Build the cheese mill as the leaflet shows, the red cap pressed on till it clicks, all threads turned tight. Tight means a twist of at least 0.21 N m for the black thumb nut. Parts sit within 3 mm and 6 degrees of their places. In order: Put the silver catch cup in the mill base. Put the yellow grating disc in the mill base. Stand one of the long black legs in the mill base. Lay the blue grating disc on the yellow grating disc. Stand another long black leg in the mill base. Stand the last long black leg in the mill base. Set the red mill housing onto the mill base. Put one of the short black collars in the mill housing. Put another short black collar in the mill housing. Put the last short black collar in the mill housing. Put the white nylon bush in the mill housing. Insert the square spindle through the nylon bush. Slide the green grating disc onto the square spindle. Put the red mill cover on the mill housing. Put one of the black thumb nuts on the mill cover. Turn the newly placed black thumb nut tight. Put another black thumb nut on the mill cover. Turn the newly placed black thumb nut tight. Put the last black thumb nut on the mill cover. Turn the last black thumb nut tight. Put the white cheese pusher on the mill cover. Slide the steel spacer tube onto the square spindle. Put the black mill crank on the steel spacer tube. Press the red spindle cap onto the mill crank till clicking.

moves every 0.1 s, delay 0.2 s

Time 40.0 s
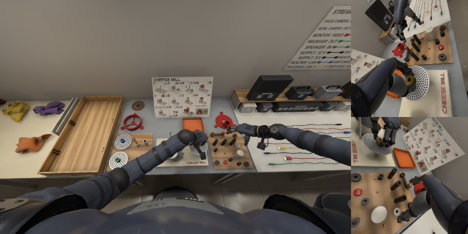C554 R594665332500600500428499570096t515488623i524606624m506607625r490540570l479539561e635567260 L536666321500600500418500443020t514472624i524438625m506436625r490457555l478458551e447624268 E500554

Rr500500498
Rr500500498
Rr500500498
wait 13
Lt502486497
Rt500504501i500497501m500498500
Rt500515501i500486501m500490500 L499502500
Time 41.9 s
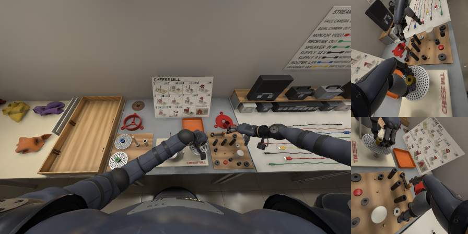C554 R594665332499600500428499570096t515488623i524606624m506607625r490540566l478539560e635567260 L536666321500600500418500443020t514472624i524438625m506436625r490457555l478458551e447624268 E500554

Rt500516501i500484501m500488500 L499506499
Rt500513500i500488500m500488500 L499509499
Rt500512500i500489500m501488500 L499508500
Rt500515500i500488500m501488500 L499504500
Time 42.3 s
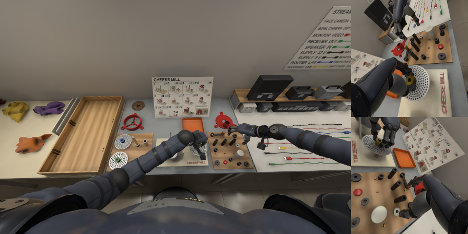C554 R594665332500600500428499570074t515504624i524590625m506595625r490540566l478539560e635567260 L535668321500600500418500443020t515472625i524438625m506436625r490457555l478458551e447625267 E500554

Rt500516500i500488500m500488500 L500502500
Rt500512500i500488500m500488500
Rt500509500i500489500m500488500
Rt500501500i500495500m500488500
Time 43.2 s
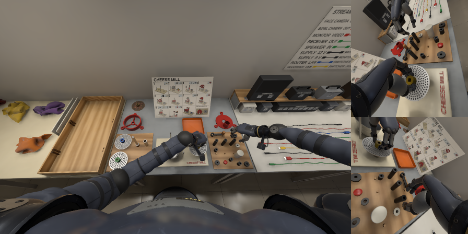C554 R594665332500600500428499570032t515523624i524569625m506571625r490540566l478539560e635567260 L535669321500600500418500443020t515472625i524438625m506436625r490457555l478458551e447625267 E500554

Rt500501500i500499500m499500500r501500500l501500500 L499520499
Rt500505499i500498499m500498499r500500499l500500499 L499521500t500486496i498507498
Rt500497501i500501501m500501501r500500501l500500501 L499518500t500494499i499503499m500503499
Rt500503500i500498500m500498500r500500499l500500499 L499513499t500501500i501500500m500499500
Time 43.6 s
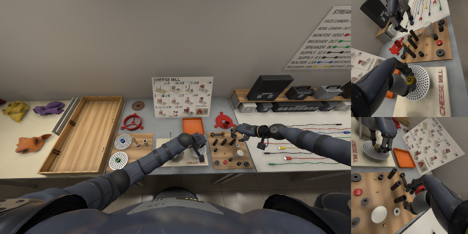C554 R594665332500600500428499570026t515526624i524567625m506568625r490540566l479539559e635567260 L535676321500600500418500443020t515472625i524438625m506436625r490457555l478458551e447625266 E500554

R499504500t500498501i500502501m500501501r500500501l500500501 L499507499t500502500i500499500m500498500
R499511500 Lt500503500i500497500m500497500
R499517500i500502500 L500500500t500504500i499496500m500497500
R499520500t500502500i500497500m500498500 Lt500505500i500492500m500494500r500501502l500501501
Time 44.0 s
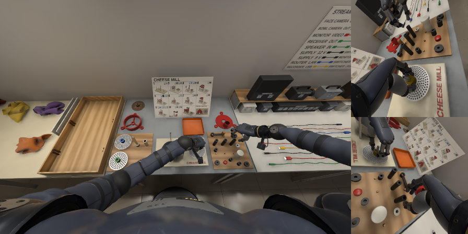C554 R594666332499600500428499570026t515526624i524567626m506568625r490540566l478539559e635568260 L535681321500600500418500443024t515474625i524436625m506434626r490457555l478458551e448625265 E500554

R499517500t500506500i500494500m500495500 Lt500503500i500494500r500502506l501502505
R499512500m500495500 Lr500502504l501503505
R500506500t500505500i500494500m500495500 Lr500501507l501502505
Rt500505500i500494500m500495500 Ll500500503
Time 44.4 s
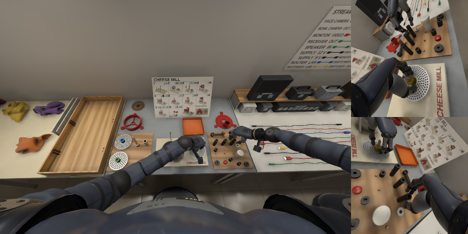C554 R593674332499600500428499570021t515529625i524564626m506565625r490540566l478539560e633573262 L535681321500600500418500443035t515478625i524429625m506428626r490459559l478459554e448625265 E500554

Rt500505500i500494500m500495500 Lr500500504l500500503
Rt500500499i500499500m500494500 Lr500500502
Rt501506498i499496499m500498499r500500499
Rt501512496i499494497m500497497r500500497l501500498 Lr500500501l500500501
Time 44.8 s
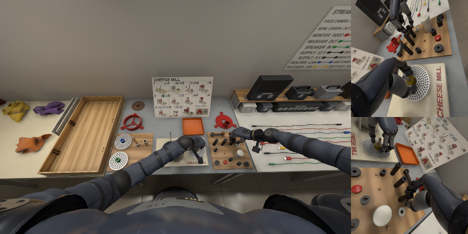C554 R594674332499600500428499570014t515531625i524559626m506561626r490540566l478539560e633574262 L535681321500600500418500443035t515479625i524428625m506428626r490459565l478460558e448625265 E500554

Rt501514496m500497497 L500499500t500501500i500498500m501499500
R500493500t501512497r500500497l501501497 L500492500t500502500i500497500m501498500
R500483500m500495498r500500497l501500497e505485499 L500481500
R498472499r500500497l501500497 L499468500
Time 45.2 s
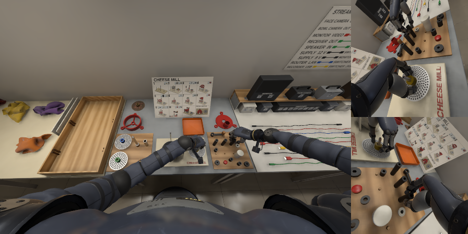C554 R593674332499600500428499570012t515533624i524558625m506561625r490540564l479539558e633573262 L535680321500600500418500443036t515479625i524428625m506427626r490459566l478461559e448625265 E500554

R495465499t502511497r500500497l500500498 L498457500
R486462496500499500500t502512497r500500497l500500498 L487455501
R475460494m499494498l500500498 L471461503
R465463492500499500500i498494499r500501497l500501498 L458471505
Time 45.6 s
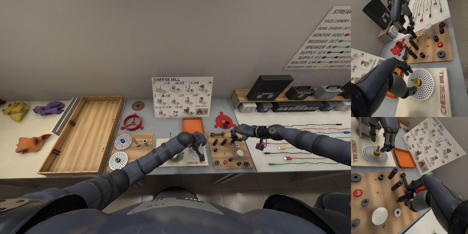C554 R592662332500600501428499570012t515533624i524558625m507561625r490540560l479539555e636564259 L535665321500600500418500443039t515480625i524426625m507426626r490459566l478461559e445625267 E500554

R458469491499498500500t502513496i498493498l500501498 L452478506500501500500
R453476490499498500500t502515495i498492497m500493497 L450483506
R451480490500498500500r500501499l500501499 L449485506499501500500
R451484490500498500500l500501499 L449488506
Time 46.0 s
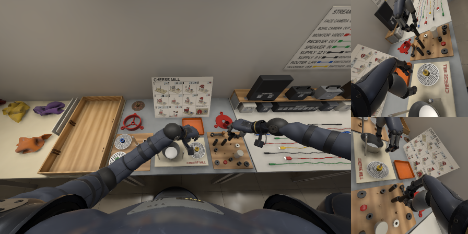C554 R576647328500600500426500568012t515533624i524559626m506561625r490541557l479540552e637560259 L517653323500600501417501444040t515480625i524426625m507426626r490459566l478461559e429623268 E500554

R451487489500498501500r499501499 L449490507500501500500
R450489489500498501500e490511523 L449492507
R449491489500498500500 L448493506499501501500
R449492489500498500500r500502499 L447495506499501501500
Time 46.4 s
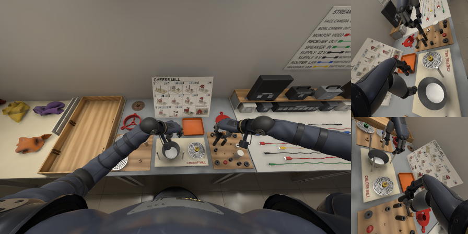C554 R555640323500600501424499565011t515533624i524559625m506561625r490541556l478541551e634564266 L494648326500600501417501445040t515480625i524426625m507426626r490459566l478461559e410617265 E500554

R449494488499498500500 L447496507500501500500
R449495488500498500500 L448498506500501500500
R448496488500498500500 L448500506500501500500
R448497489500498500500 L447502507500501500500
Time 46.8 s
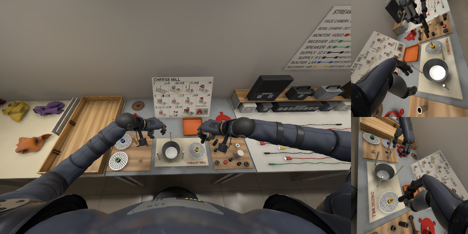C554 R533637318500600500422500563011t515533624i524559625m506561625r490543556l478541551e625573279 L471645328500600500416500446040t515480625i524426625m507426626r490459566l478461559e393608260 E500554

R448498489500497500500e461522532 L447504507
R449499489500497500500e458521530 L448506506500501500500
R449500489501498500500e455522526 L449509506
R449501488500498501500e452521522 L450514506
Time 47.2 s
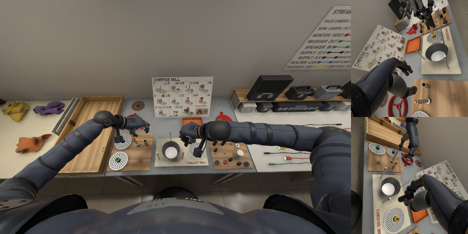C554 R510636313500600500420500560011t515533624i524559625m506561625r490543556l478541551e608584293 L448647331500600500415500447040t515480625i524426625m507426626r490459566l478461559e382597253 E500554

R449502488500498501500e450518519 L451518506500501500500
R454504489500498500500 L454524505
R460505491500498500500 L458530505499501501500
R471507493 L468535504
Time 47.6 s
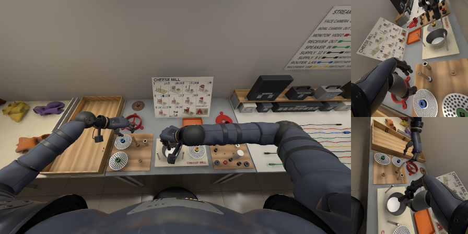C554 R488637308500600500418499558011t515533624i524559625m506561625r490543556l478541551e586592301 L426653333501600501415501448040t515480625i524426625m507426626r490459566l478461559e378593250 E500554

R484508496501499500500 L479536503
R494506498 L490531501
L497522500
L499512499
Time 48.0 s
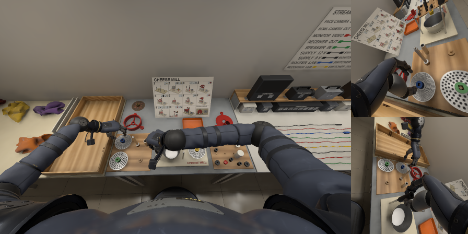C554 R477640306500600501417500556011t515533624i524559625m506561625r490543556l478541551e578596302 L414669335500600499414500449040t515480625i524426625m507426626r490459566l478461559e382598251 E500554

R500500500 L499505499
L500501500
R500500500
hold
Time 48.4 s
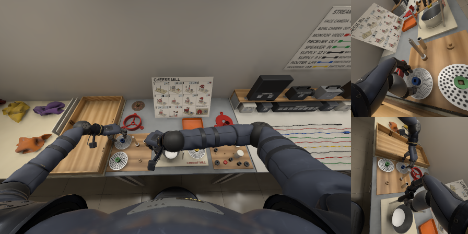C554 R477640306500600501417499556011t515533624i524559625m506561625r490543556l478541551e577596302 L413673335500600500414500449040t515480625i524426625m507426626r490459566l478461559e383599251 E500554

hold
hold
hold
L500499500
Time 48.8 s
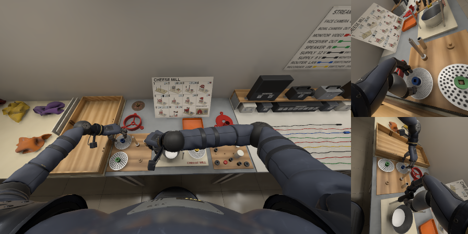C554 R477640306500600501417499556011t515533624i524559625m506561625r490543556l478541551e577596302 L413673335500600500414500449040t515480625i524426625m507426626r490459566l478461559e383599251 E500554

hold
Rt503514495i499493498m499492496
hold
hold
R501501499501500500500
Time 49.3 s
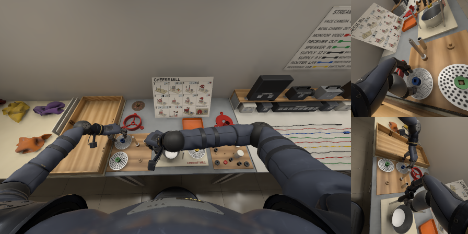C554 R477640306500600501417499556011t516533624i524559626m506560625r490543556l478541551e578596302 L413673335500600500414500449040t515480625i524426625m507426626r490459566l478461559e383599251 E500554

R501503499503500501500
R501505499
R501507499502500500500
R501508499
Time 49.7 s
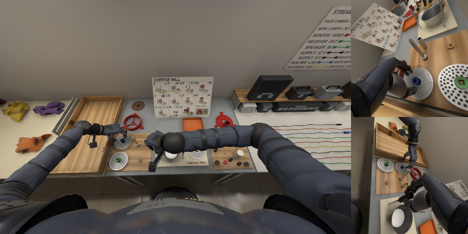C554 R477642306499600504417497556011t516533624i524559626m506560625r490543556l478541551e578597301 L413673335500600500414500449040t515480625i524426625m507426626r490459566l478461559e383599251 E500554

R500506499
R500504500t501514496m500494498
hold
hold
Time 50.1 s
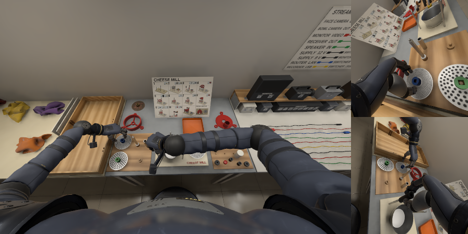C554 R477643306499600505417496556011t516533624i524559626m506560624r490543556l478541551e578598300 L413673335500600500414500449040t515480625i524426625m507426626r490459566l478461559e383599252 E500554

R501498500
R500493500
R500493500
R500496500
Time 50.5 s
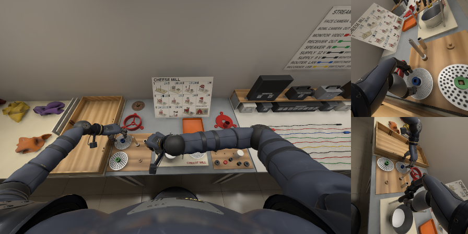C554 R477642305499600505417497556011t515533624i524559626m506560625r490543556l478541551e578598301 L413673335500600500414500449040t515480625i524426625m507426626r490459566l478461559e383599251 E500554

hold
hold
R498501502498500498500
R496502503495500495500
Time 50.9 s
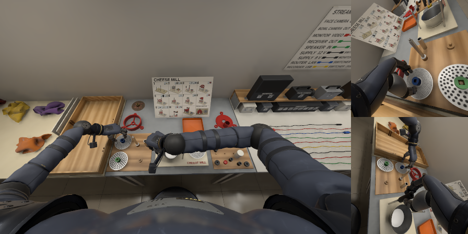C554 R477641306499600505417497556011t515533624i524559626m506560625r490543556l478541551e578597301 L413673335500600500414500449040t515480625i524426625m507426626r490459566l478461559e383599251 E500554

R495503504494500494500e486492510
R495503505494501494500
R495503504494501494500
R495502503494500494500
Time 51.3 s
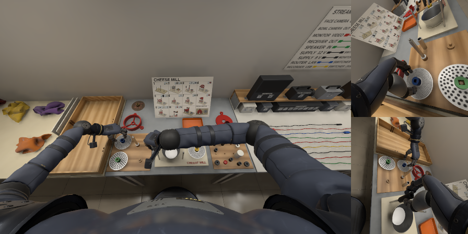C554 R476642307508600497418508556011t515533624i524559626m506560625r490543556l478541551e573594304 L413673335500600500414500449040t515480625i524426625m507426626r490459566l478461559e383599251 E500554

R496502504495500494500
R497502503496500495500
R500502500
R503501498500500500500
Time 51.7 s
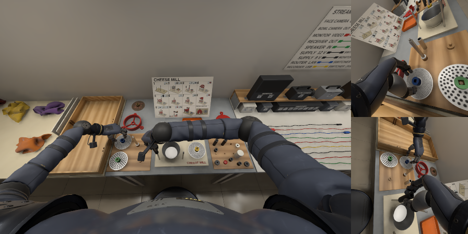C554 R474643308516598489419520555011t515533624i524559626m506560625r490543556l478541551e567593307 L413673335500600500414500449040t515480625i524426625m507426626r490459566l478461559e383599251 E500554

R506501496504500505500
R508500495507500511500t500514496m500493497
R509500494509500513500
R508501494509500512500
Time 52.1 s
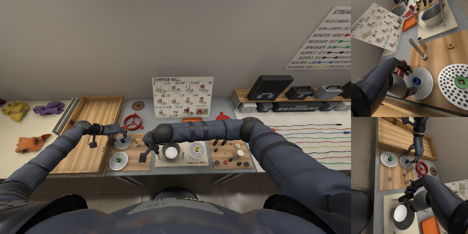C554 R476644307509599494418511556011t515533624i524559626m506560625r490543556l478541551e573595304 L413673335500600500414500449040t515480625i524426625m507426626r490459566l478461559e383599251 E500554

R504502496505500508500
R501503499
R499502501
hold
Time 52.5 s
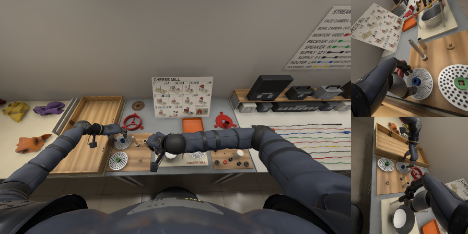C554 R477644306497600502418496556011t514533624i524558625m506560625r490543556l478541551e579598300 L413673335500600500414500449040t515480625i524426625m507426626r490459566l478461559e382599252 E500554

hold
hold
hold
hold
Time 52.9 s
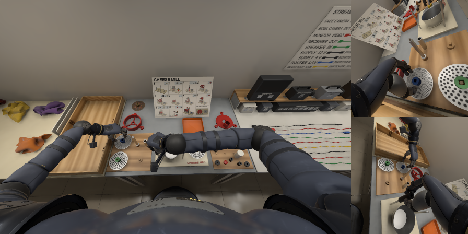C554 R477645306497600502418496556011t514533624i524558625m506560625r490543556l478541551e580598299 L413673335500600500414500449040t515480625i524426625m507426626r490459566l478461559e383599251 E500554

R500511500 L501506500
R500522500t502515495e500506495 L502513499
R500530500e499508492 L503516499
R500534501e499511490 L501516500t500494500i500504500m500505500
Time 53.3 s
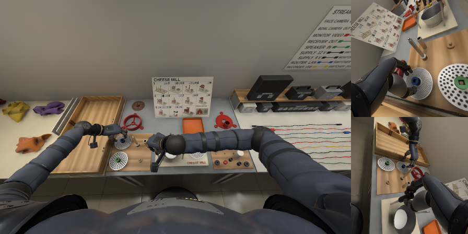C554 R477649306497600502417497556011t514533624i524558625m506560625r490543556l478541551e580600298 L414675335500600500414500449040t515480625i524426625m507426626r490459566l478461559e384601252 E500554

R500536499e498513489 L500513500i500505500m500506500
R500534500e498512489 L500509500t500494500i500505500m500506500
R500530500e497510490 L500504500t500495500i500505500m500506500
R500525500t502511497i499495499m500494498e497509492 Lt500495500i500505500m500506500
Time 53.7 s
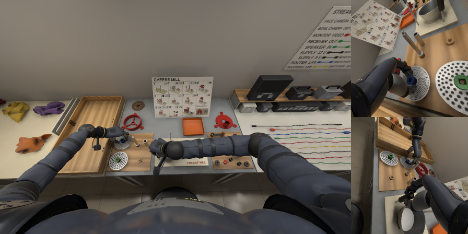C554 R477665306497600502418497556011t515533624i524558625m506561625r490543556l478541551e579605294 L414681335500600499414500449029t515475625i524430625m507431626r490459566l478461559e386603253 E500554

R500518500t501504499i500498499m500498499e498507494 Lt500495500i500505500m500506500
R500512500t500499500i500501500m500501500e498505496 Lt500500499i500505500m500501499
R500506500t500498500i500502500m500502500e499502498 Lt500500499i500505500
Rt500497500i500503500m500503500 Li500505500
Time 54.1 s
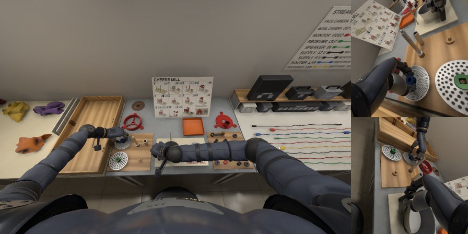C554 R477673306497600502417496556013t515532625i524559626m506561625r490543556l478541551e577608291 L414681335500600500414500449023t515473625i524436625m507435626r490459566l478461559e387603253 E500554

Rt500496500i500504500m500504500 Lt501494499i500501499m499504499
Rt500495500i500507500m500505500r500498504l500500503 L500500500t501488498i499502499m499506499r500500498l501500498
Rt500497500m500503500l500499503 Lr500500497
Rr500498507l501498506 Lt501489498i499504499l501499497
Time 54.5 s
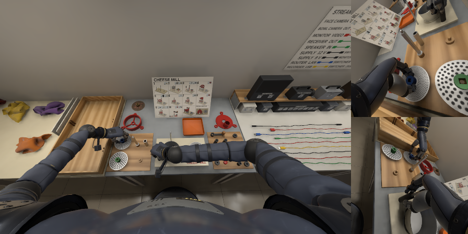C554 R477674306497600502418496556022t515528625i524564626m506566625r490543556l478541552e577608291 L414682335500600500414500449021t515473624i524437625m506435625r490459565l478461559e387603253 E500554

Rr500500504l500499503 Lt501489497m500506497r500500497
R500495500t500499500i499501500m500501500r500500502l500500503 L500494500i499505498r500500497l501500498
R500484500500500499500r500500502l500500502 L500484500t500489497l500500498
R500470500 L500470500t500488497m500507498r500500497l500500498
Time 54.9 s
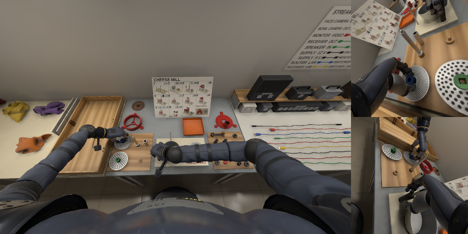C554 R477673306497600502418496556026t515526625i524568626m506567625r490541562l478540557e578608291 L414681334500600500414500449020t515472624i524437625m506435625r490459562l479460556e386603252 E500554

R500458500499500498500r500500502 L500457499l500500498
R504453500r500500502l501500501e504480518 L502450499t500487497i499506499r500499497l500499498
R510454501499500499500e509478517 L505448500t501485496i499507498m500508497l500499498
R522466505499501499500e521480509 L514451499r500499498l500499498
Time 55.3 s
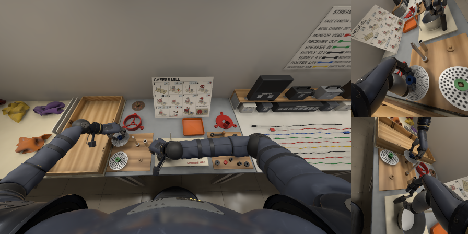C554 R477657306499600501418498557027t515526624i523568626m506568625r490541565l478540558e579602297 L414664335499600500414499449020t515472624i524437625m506435626r490459559l479460553e379595250 E500554

R538483510499502499500r500499501l500499501e536482498 L527456497r500499498
R549496512500502500500e546483489 L539464495i499506498l500499499
R553502512500502500500e548483484 L546472494500501499500
R552504512500503500500e546482481 L549478494
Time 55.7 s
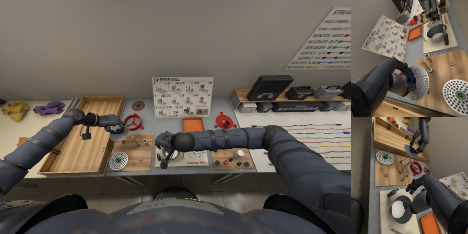C554 R492647310500600501419499559027t515526624i523568626m506568625r490540566l479539560e594594297 L425645333499600500414499449020t515472624i524438625m506435626r490458556l478459551e376589250 E500554

R551505513500503500500e543480479 L550483494
R550507513500502500500e540479477 L550486495
R550507512500502500500e536478476 L551489494
R551508512500503500500 L553492494
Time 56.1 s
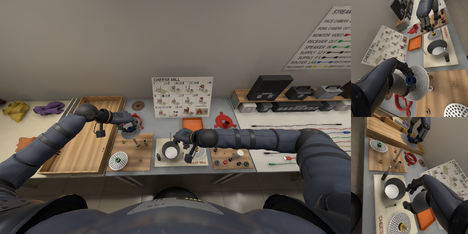C554 R514650315500600501421499561027t515526624i523568626m506568625r490540566l478539560e612585288 L446637331500600500414500449020t515472624i524438625m506435626r490458556l478458551e380594256 E500554

R551509512499503500500 L553495493
R551509512499502500500 L553497493
R550509513500502500500 L553498494
R550510513500503500500 L552501494
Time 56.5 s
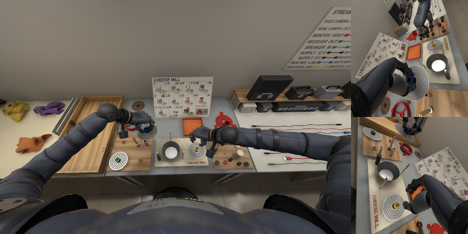C554 R536653321499600500423499564027t515526624i523568626m506568625r490540566l478539560e625576277 L469635328500600500414500449020t515472624i524438625m506435626r490458556l478458551e391603265 E500554

R550510512500503500500 L552503493
R550510512 L553505493
R550511512500502499500e508481494 L553507494
R547512511500503499500e505483498 L552510494
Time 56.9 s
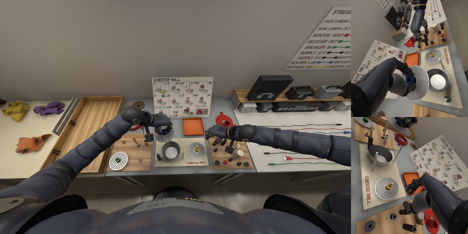C554 R558658326499600500426499567027t515526624i523568626m506568625r490540566l478539560e632568270 L492636326500600500414500449020t515472624i524438625m506435626r490458556l478458551e408612273 E500554

R542512511500502500500e502486502 L550513494
R533511509500502500500 L549516494
R522510506 L548520493
R512507502 L545526493
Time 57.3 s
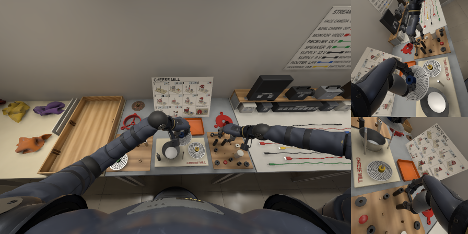C554 R577663331499600501428499570027t515526624i523568626m506568625r490540566l478539560e633562270 L515642323500600500414500449020t515472624i524438625m506435626r490458556l478458551e426617277 E500554

L541531494
L532535496
L522536497t500485496r499499500
R499500500 L511532498
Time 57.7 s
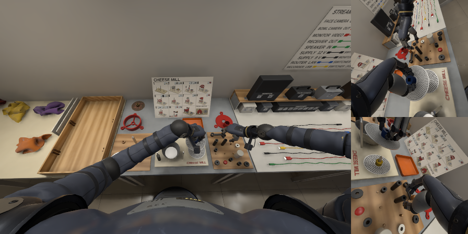C554 R580665332500600501429499570027t515526624i523568626m506568625r490540566l478539560e633562270 L533655321500600500414499450020t515472624i524438625m506435626r490458556l478458551e441621276 E500554

L504524499
L500514500
L499505500
L499501500
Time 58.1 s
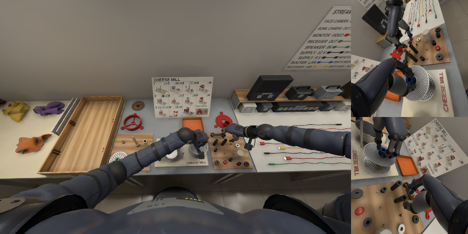C554 R580665332500600501429499570027t515526624i523568626m506568625r490540566l478539560e633562270 L536666321500600500414500450020t514472624i524438625m506435626r490457556l478458551e444622273 E500554

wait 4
L499500500
hold
hold
hold
L499500499501500501500
L498502499502500502500
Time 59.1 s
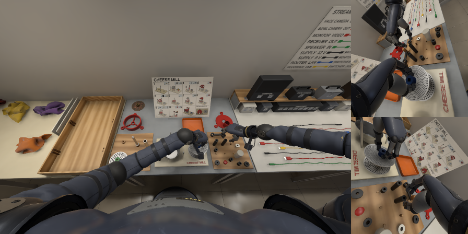C554 R580665332500600500428500570027t515526624i523568626m506568625r490540566l478539560e633562270 L536666321500600500414500449020t514472624i524438625m506435626r490457556l478458551e444622273 E500554

L499504499503500502500
L499506499
L500506499
L500506500
